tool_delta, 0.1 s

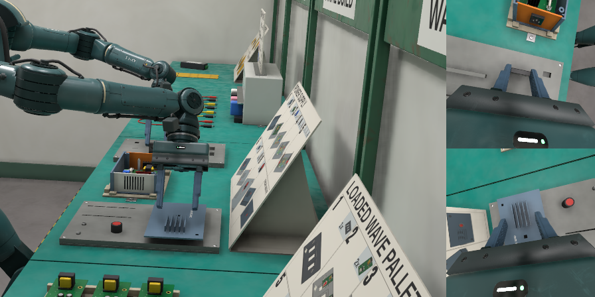R -66 438 1147, -1 82 -57, -100 0 2, 58. L -160 459 1663, -1 82 -57, -100 0 2, 39. Base. Camera 508, 1 27 96, 100 -5 0

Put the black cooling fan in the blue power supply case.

R500500500500500500500 L528501482500500500461 B500500500
